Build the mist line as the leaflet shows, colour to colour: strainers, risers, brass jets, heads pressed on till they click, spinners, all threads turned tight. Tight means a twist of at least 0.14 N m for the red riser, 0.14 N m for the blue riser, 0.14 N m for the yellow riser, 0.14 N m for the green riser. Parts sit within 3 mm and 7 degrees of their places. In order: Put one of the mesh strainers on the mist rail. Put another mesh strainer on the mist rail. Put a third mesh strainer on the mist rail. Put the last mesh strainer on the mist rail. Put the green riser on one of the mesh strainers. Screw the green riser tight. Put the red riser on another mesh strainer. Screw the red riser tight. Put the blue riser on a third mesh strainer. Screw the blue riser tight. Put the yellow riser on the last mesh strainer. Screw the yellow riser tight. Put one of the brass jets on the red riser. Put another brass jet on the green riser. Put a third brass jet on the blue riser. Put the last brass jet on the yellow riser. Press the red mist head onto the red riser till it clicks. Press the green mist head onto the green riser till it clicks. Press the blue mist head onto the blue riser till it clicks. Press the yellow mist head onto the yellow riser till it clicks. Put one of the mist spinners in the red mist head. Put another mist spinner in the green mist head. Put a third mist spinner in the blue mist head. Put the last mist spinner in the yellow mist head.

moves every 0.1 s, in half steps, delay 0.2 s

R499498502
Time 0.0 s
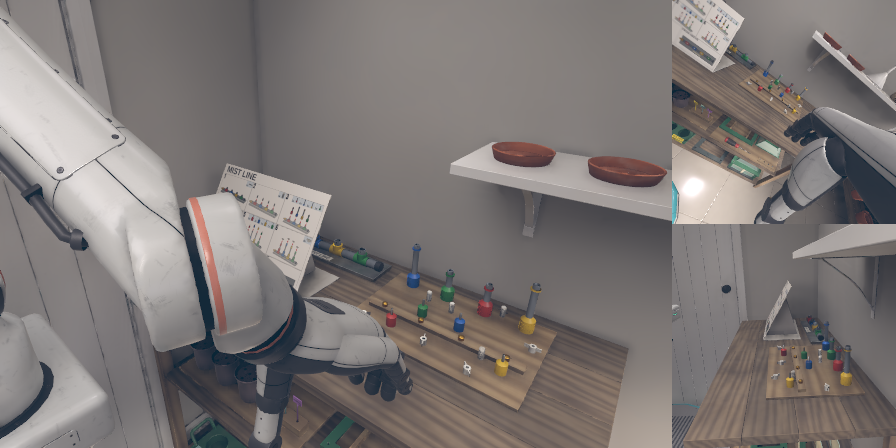C524 R498602331500600500566500576136t521485675i530648677m506649678r482650673l460647646e399488343

hold
Ri501500500m501500500r500485502l500497502
R498500499i503500500m502500500r501441491l502469509
Rm503500500r502417458l509424494
Ri502501500r503434425l510416453
Rr501474440l505452435
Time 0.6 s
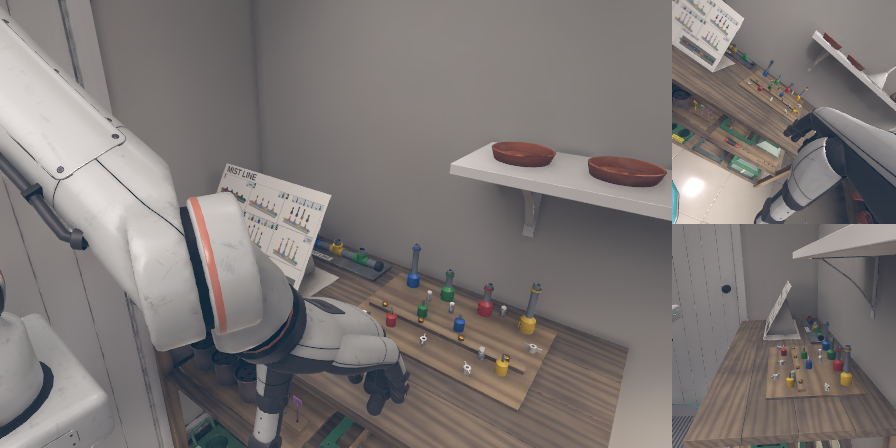C524 R498602331500600500566500576136t521485675i533648677m508649678r483585658l464604654e399488342

Rr501495474l502489452
Rr501500497l500500484
Ri501499500r501500494l501500494
R499496502t500506502i501494501m500494500
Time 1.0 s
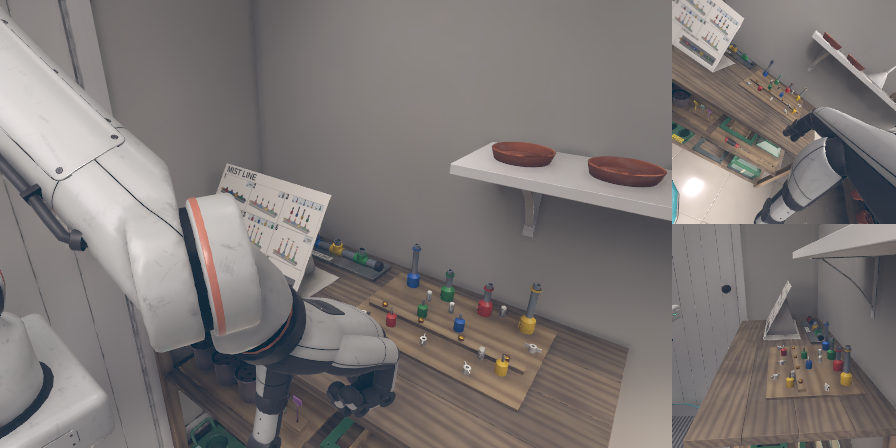C524 R498602331500600500566500576136t521484675i533648677m509649678r485557600l469555589e399488343

R499492502t500511501i500490500m500488500
R499490502t500511501i500494499m500488500
Rt500511500i500496498m500488500
Rt500511500i500493499m500488500
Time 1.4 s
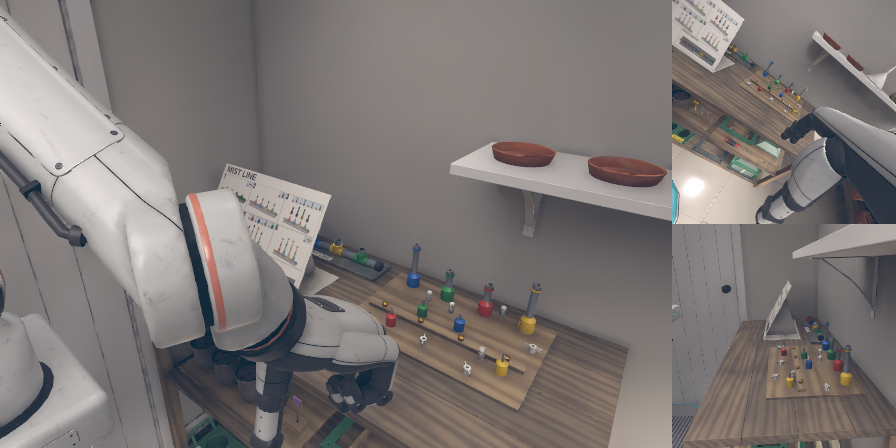C524 R498601331500600500566500576123t522493677i533636680m509640678r486557594l470555585e399488343

Rt500511500i500489500m500488500
Rt500511500i500489500m500488500
Rt500511500i500489500m500488500
Rt500510500i500489500m500488500
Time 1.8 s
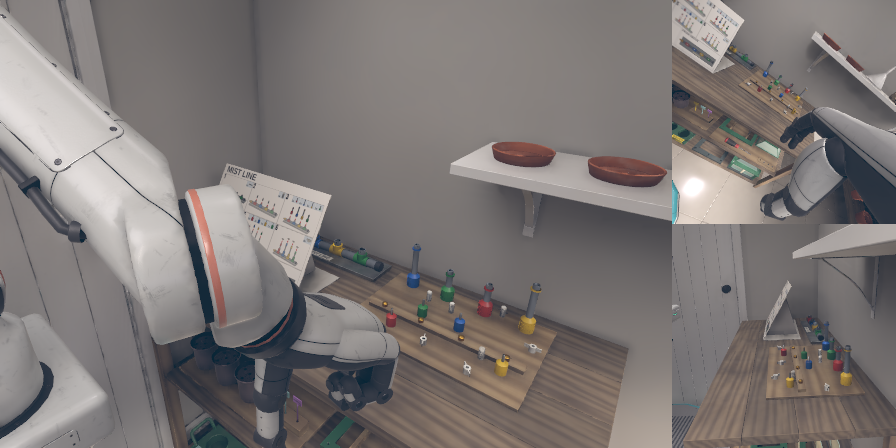C524 R498601331500600500565500576093t522509677i533624678m509622678r486557594l470555585e398488343

Rt500509500i500489500m500488500
Rt500509500i500488500m500488500 B503503497
Rt500509500i500488500m500488500 B511510487
Rt500510500i500488500m500488500 B522521474
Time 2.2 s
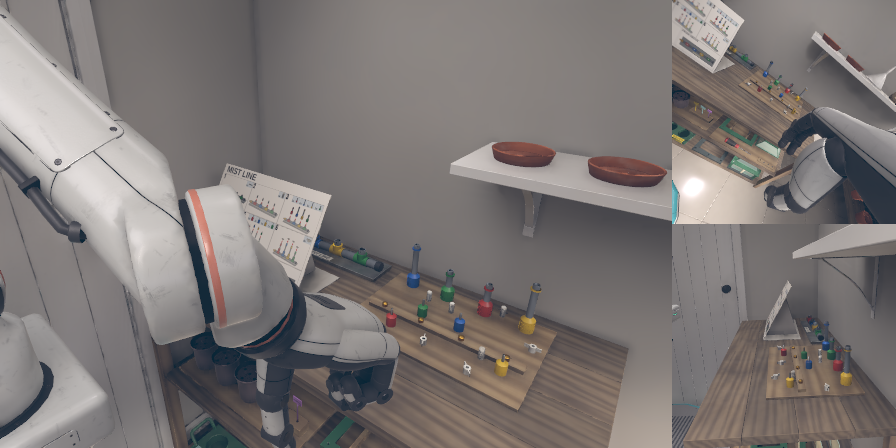C524 R498601331500600500566500575065t522521677i533609678m509606678r486557594l470555585e398488343

Rt500510500i500487500m500488500 B532530462
Rt500511500i500488500m500495500 B539536454
Rt500511500i500494500m500495500 B541537451
Rt500500499m500498500 B540536452
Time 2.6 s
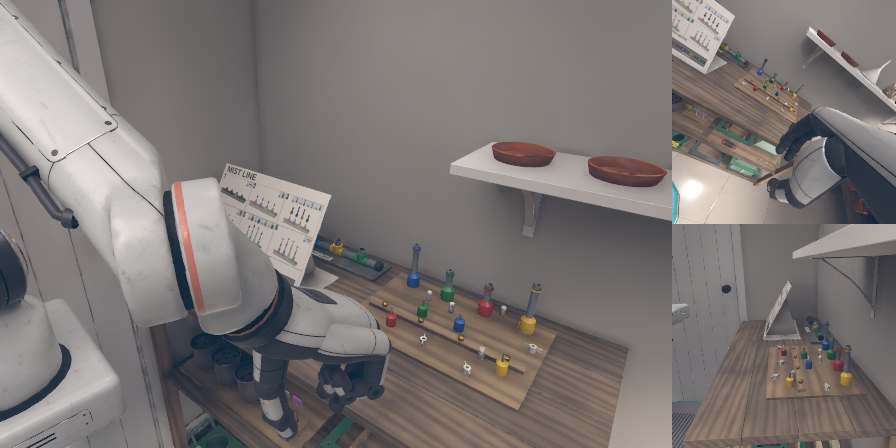C524 R496601335500600500573500568037t522534677i533593678m509592678r486557594l470555585e398488358

Rt500509497i499493498m500492498r500500498l500501498 B535532458
Rt500502500i500498500m500499500r500499500l500501500 B527525467
Rr500500501 B515514481
Rt500500502r500500501
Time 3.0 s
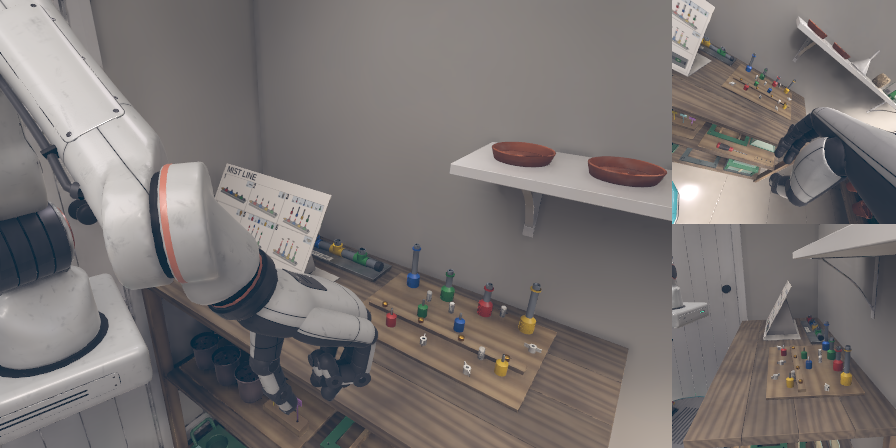C524 R495601341500600500581501558023t522542675i533586677m509586677r486557593l470556584e400488375

Rt500506499i500498499m500498499r500500499l501500499
Rt500503500i500501500m500501500r500500499l501500500
Rm500501500r499500500
Rr500500501
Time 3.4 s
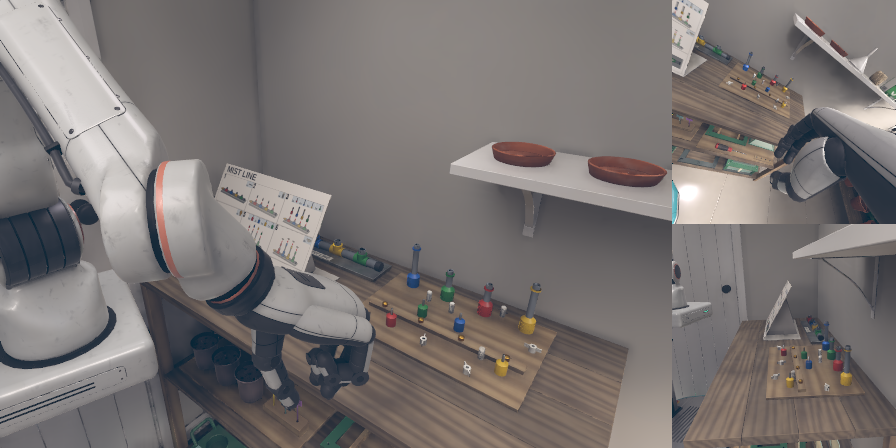C524 R494601340500600500582500557021t522545676i533587678m509588677r486557593l470556584e401488377

hold
hold
R511496525500502500500
R524492550500504500500
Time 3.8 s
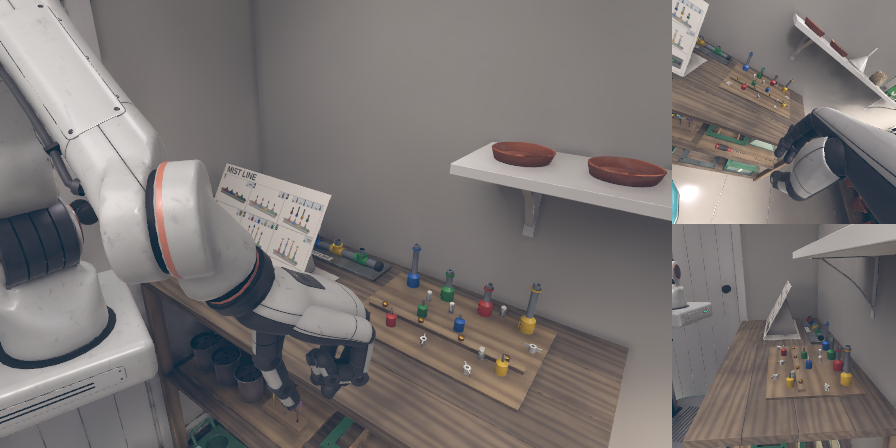C524 R494601340500600500582500557024t521544677i533589678m509589678r486557594l470556585e401488377

R533498575500506500500
R540506588500508500500
R545510596500510498500
R543512595500510498500
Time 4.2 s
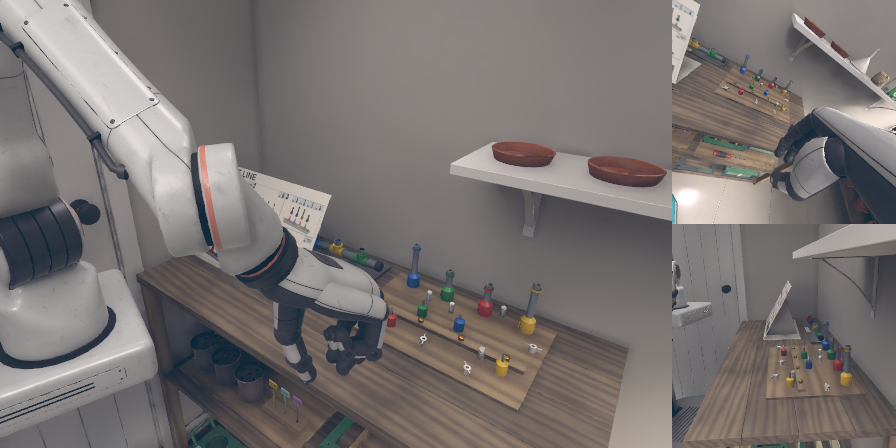C524 R500601352499600500584501554024t521544677i533589678m509589678r486557594l470556585e400487380

R543514595500510498500
R545514595501510496500
R544516593501508496500
R545516595501508496500
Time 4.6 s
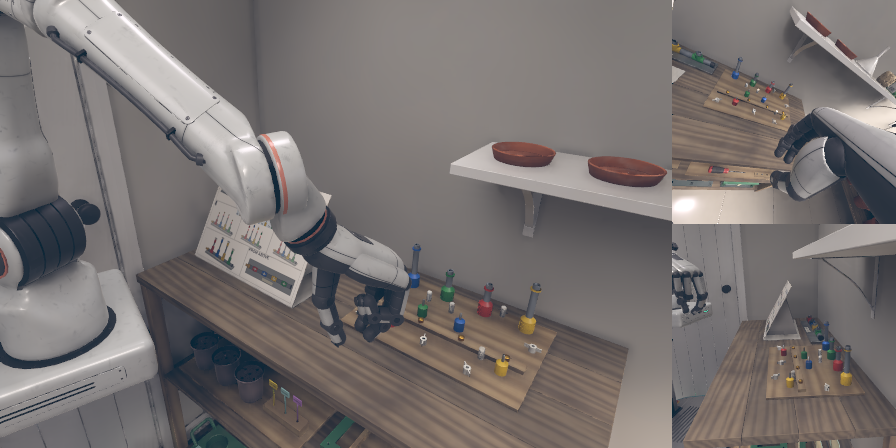C524 R512604375498600499588502547024t521544677i533589678m509589678r486557594l470556585e401487383

R546518594501508496500
R545516595501510496500
R546516594502510498500
R548516592502508498500
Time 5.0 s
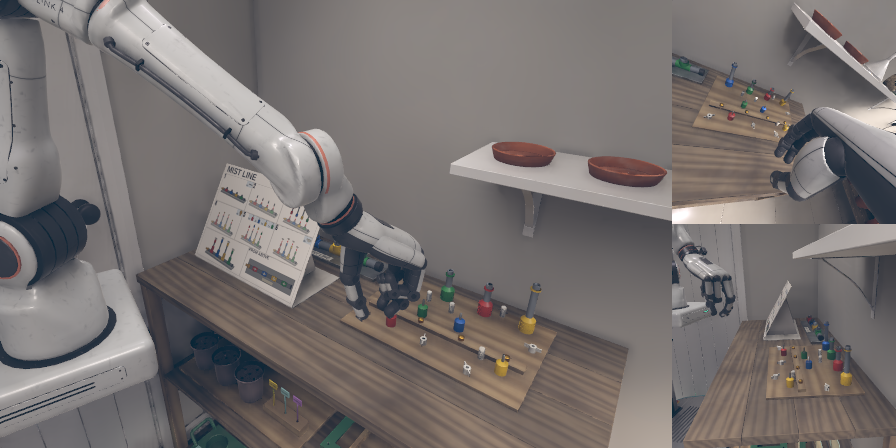C524 R522609396499600499591502541024t521544677i533589678m509589678r486557594l470556585e407488386

R550518590501508496500
R552518591501508496500
R555518589501508496500
R557518588503508497500
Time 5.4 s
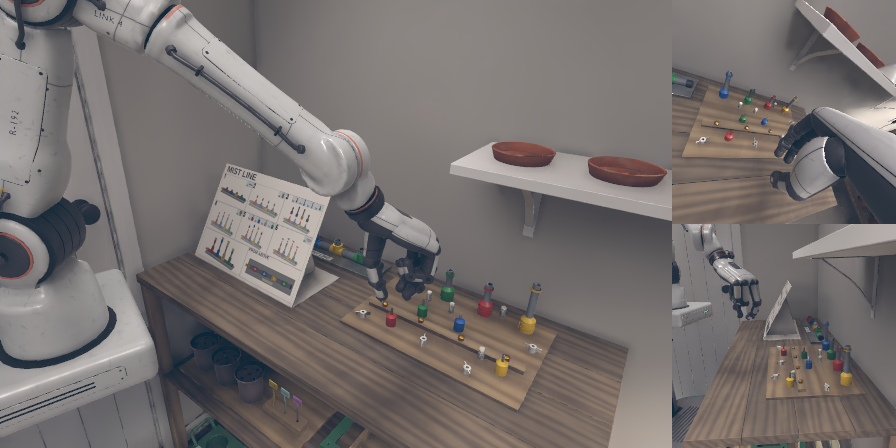C524 R532612413499600499593502536024t521544677i533589678m509589678r486557594l470556585e415491389

R561520580503508497500
R562520573500506498500
R556518555500504498500
R544512534
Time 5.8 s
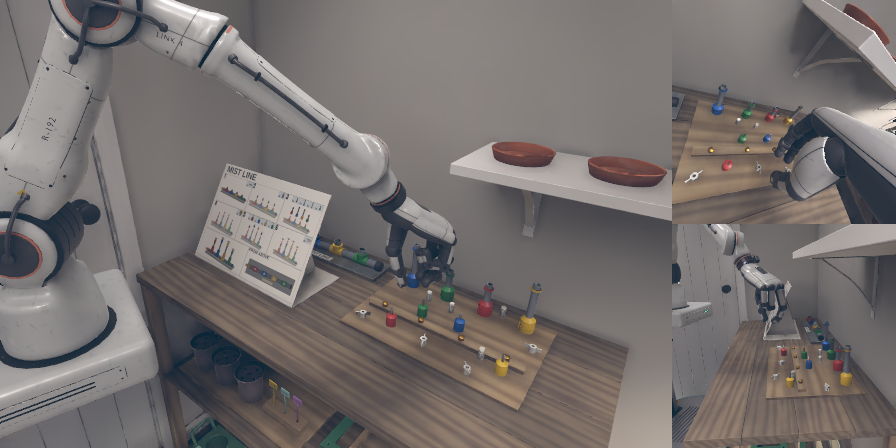C524 R545617431499600499595501530024t521544677i533589678m509589678r486557594l470556585e428496396

R522504513
R507500504
hold
hold
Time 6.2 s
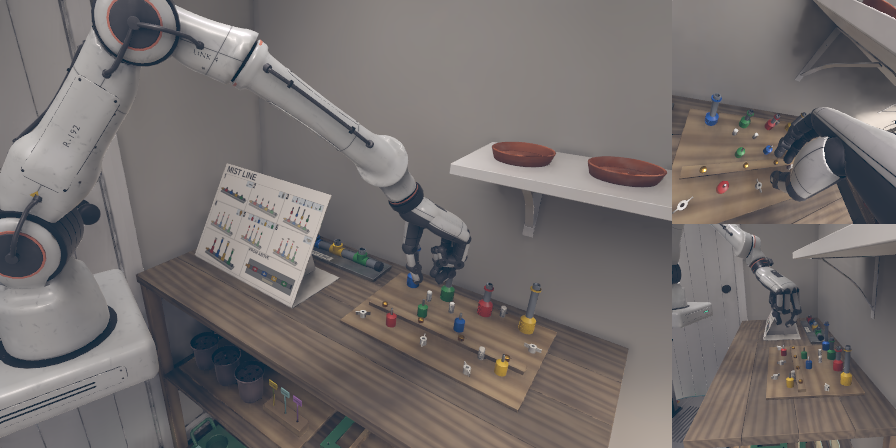C524 R553620437499600499596501529024t521544677i533589678m509589678r486557594l470556585e436502401

hold
hold
R497496497
R497494497
hold
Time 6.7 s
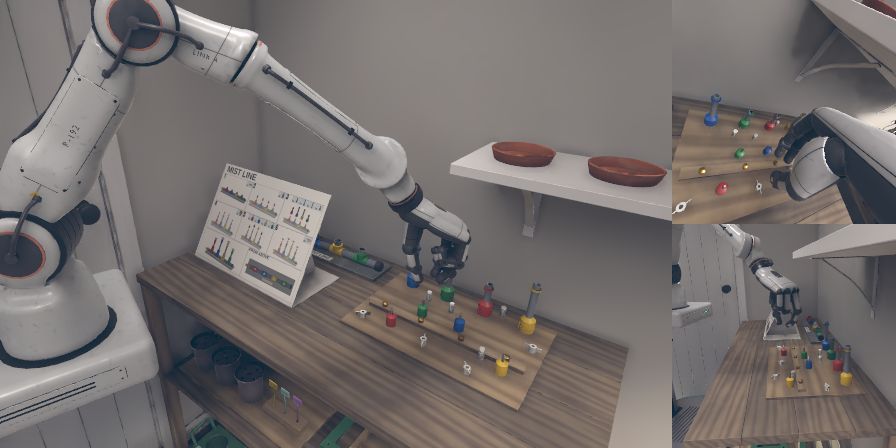C524 R553620437500600500596500529024t521544677i533589678m509589678r486557594l470556585e436502401

hold
hold
hold
Re496506499
R498496500e492512498
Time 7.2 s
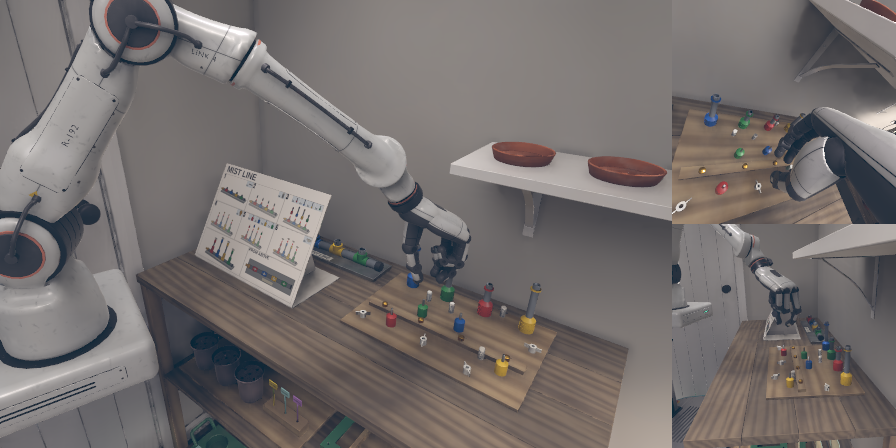C524 R553619437500600500596500529024t521544677i533589678m509589678r486557594l470556585e436502400

Re490516498
Re488520497
Re486526497
Re485530495
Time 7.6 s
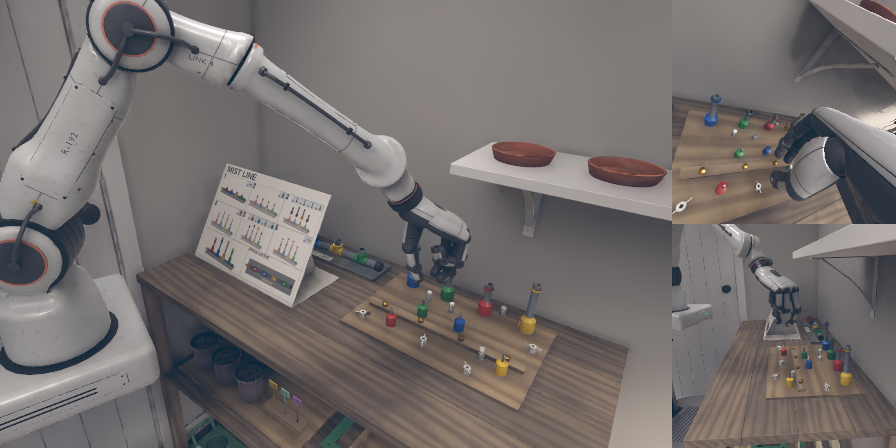C524 R553619437500600500596500529024t521544677i533589678m509589678r486557594l470556585e435504400

Re485530495
Re487530495
R498498498e488530497
Re490528498
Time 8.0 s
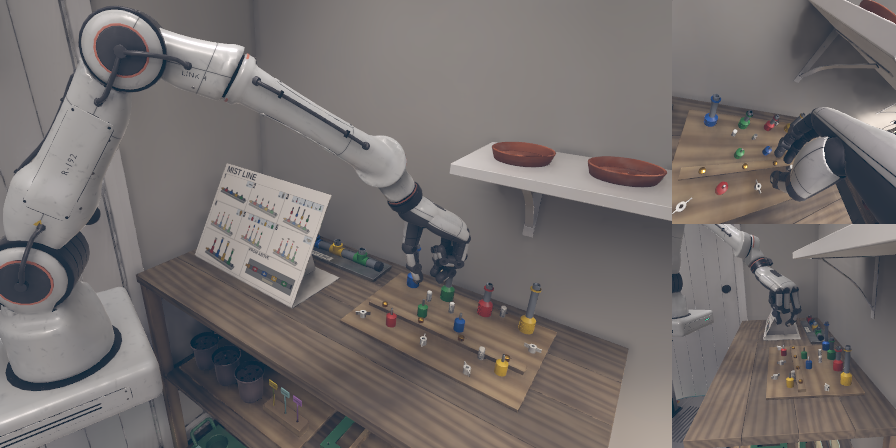C524 R553619437500600500596500529024t521544677i533589678m509589678r486557594l470556585e432510399

R498498500e492522498
Re494516499
R498500500
hold
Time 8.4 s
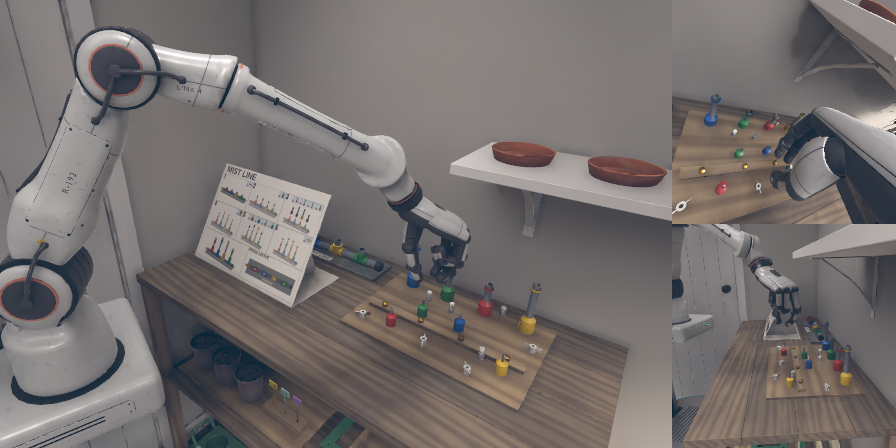C524 R553619437500600500596500529024t521544677i533589678m509589678r486557594l470556585e429516398

hold
hold
R512500511500508500500
R527502526500518500500
R542516542500526500500
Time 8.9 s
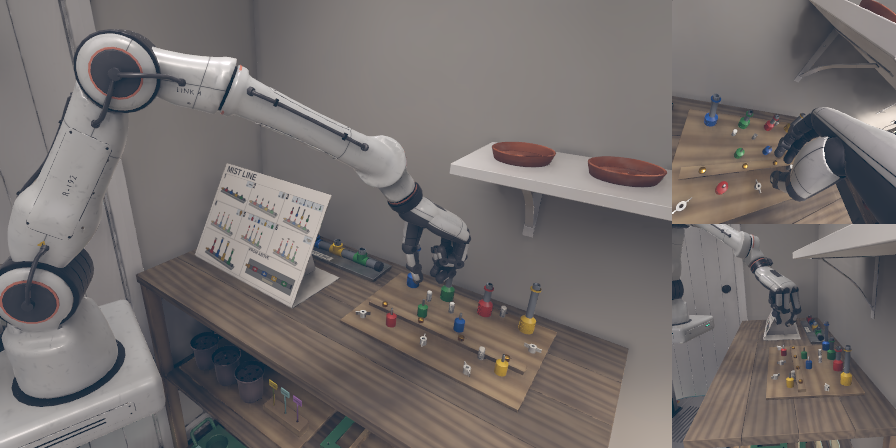C524 R553619437500600500596500529024t521544677i533589678m509589678r486557594l470556585e429517398

R551532548500532498500
R555544551500534498500
R554548552498534498500
R553552550498534498500
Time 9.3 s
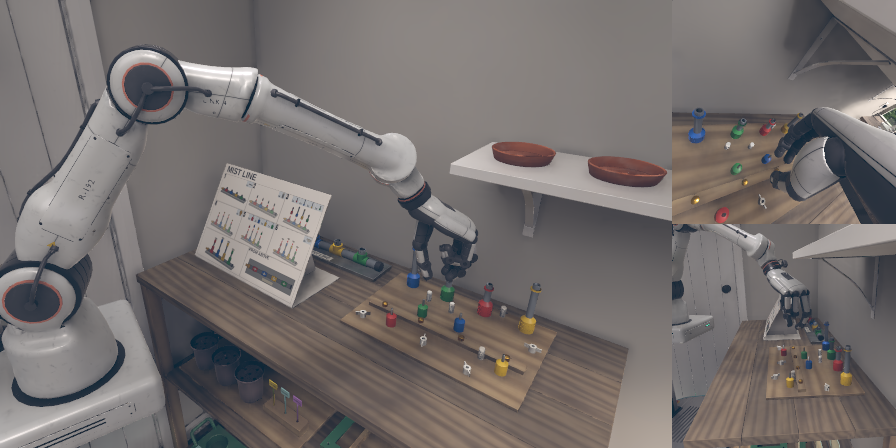C524 R563624446499600500600501508024t521544677i533589678m509589678r486557594l470556585e440526407

R551558548498532498500
R534554532498520498500
R513544515501510496500
R503522503
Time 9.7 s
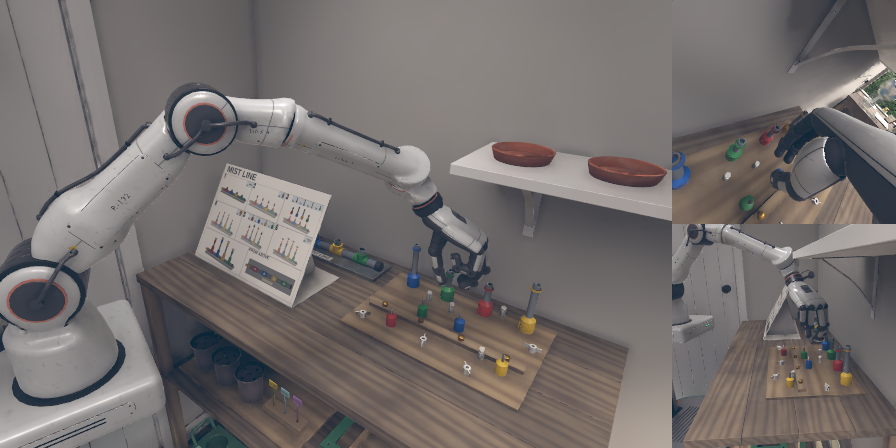C524 R573635456499600500599501486024t521544677i533589678m509589678r486557594l470556585e450538416

R500506500500500498500
hold
hold
hold
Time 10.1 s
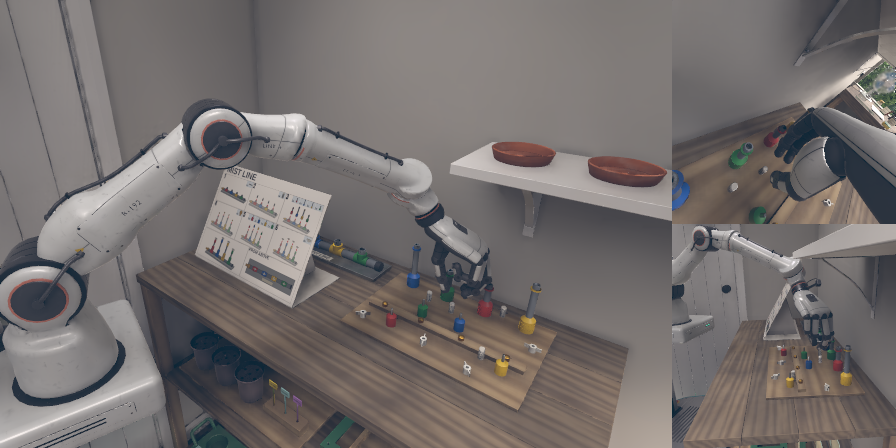C524 R575641458500600500598500482024t521544677i533589678m509589678r486557594l470556585e453542418

hold
R498498498
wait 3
R497518503
R498536508
R497546512
